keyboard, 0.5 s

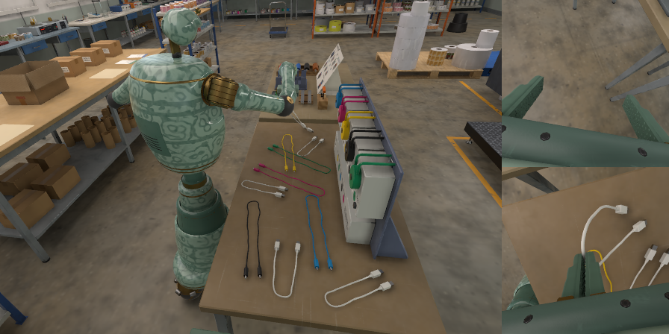R 171 655 1470, 3 99 11, 99 -1 -17, 3. L -414 637 1673, 41 75 51, 77 0 -64, 110. Base. Camera 1674, -3 58 81, 100 5 0

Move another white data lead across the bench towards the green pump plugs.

R> a58 f61 w9 k2 j1 x3
